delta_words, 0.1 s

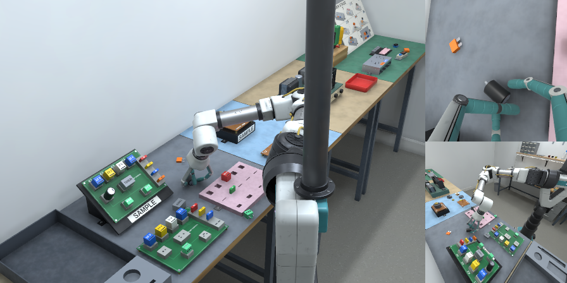R -103 1093 1545, -22 85 48, 37 52 -77, 49, tips 0 34 175, 25 15 200, -25 14 199. Base. Camera 1118, -1 52 86, 100 2 0

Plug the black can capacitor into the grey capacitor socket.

R up 1 near 1 tipaway 10 ccw 1 tipleft 5t500500500i500500501m500500500 B500500500
